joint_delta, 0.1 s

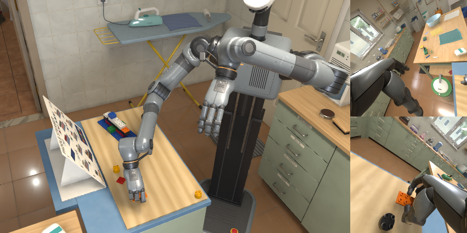R joints 16 37 -19 83 55 -54 -25, 602 -291 50, 0 1 -100, 81 58 0, 14, tips 17 24 108, 26 66 109, 6 44 70, -13 41 62. L joints 104 40 -62 75 -107 91 -124, 593 -44 538, 0 0 -100, -100 0 0, 96, tips 17 13 122, 29 -106 123, 6 -107 125, -18 -107 121. Torso joints 830. Camera 1415 114 1191, -75 -25 -62, -35 94 5

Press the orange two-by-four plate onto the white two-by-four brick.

R411540550627458478600486t501509496i499490495m500500499r500500500 L500500500501500500500500
